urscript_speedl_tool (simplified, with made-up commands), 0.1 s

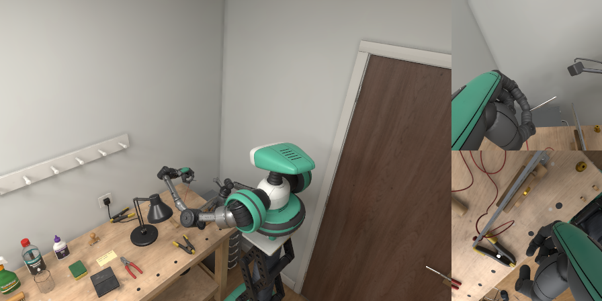R -62 1231 1265, -67 37 -64, 23 93 30, 7, tips 18 32 106, 18 63 108, 6 44 74, -10 40 66, -22 39 59. L -171 1084 1398, 50 86 10, -38 32 -87, 0, tips 17 -39 106, 19 -52 108, 7 -45 63, -10 -43 56, -22 -42 51. Base. Camera 1406, 2 52 85, 100 -3 0

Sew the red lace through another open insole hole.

right: speedl(in_tool([0.082, 0.037, 0.061, -0.04, 0.27, 0.12]), a=5)
right: rq_move(238)
right: set_thumb([0.000, 0.000, 0.000])
right: set_index([0.000, 0.000, 0.000])
right: set_middle([0.000, 0.000, 0.000])
right: set_ring([0.000, 0.000, 0.000])
right: set_little([0.000, 0.000, 0.000])
left: speedl(in_tool([-0.079, 0.087, 0.181, -0.51, -0.26, 0.45]), a=5)
left: rq_move(255)
left: set_thumb([0.000, 0.000, 0.000])
left: set_index([0.000, 0.000, 0.000])
left: set_middle([0.000, 0.000, 0.000])
left: set_ring([0.000, 0.000, 0.000])
left: set_little([0.000, 0.000, 0.000])
set_base([0.000, 0.000, 0.00])
